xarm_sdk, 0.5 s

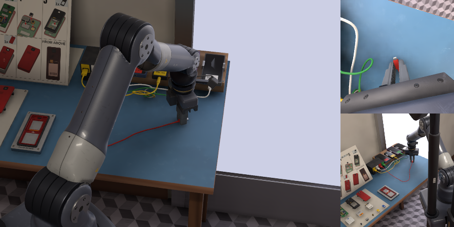R 575 122 12, 0 0 -100, -40 -92 0, 12. Base. Camera -308 -680 1193, 52 50 -70, 70 -71 1
arm.set_servo_cartesian([574.8, 122.3, 12.0, 180.0, 0.0, -23.5])
arm.set_gripper_position(90)
base.move(0.0, 0.0, 0.0)

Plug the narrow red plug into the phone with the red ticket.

arm.set_servo_cartesian([570.0, 150.9, 51.8, 179.9, 0.2, -18.0])
arm.set_gripper_position(4)
base.move(-0.1, -0.1, 0.0)
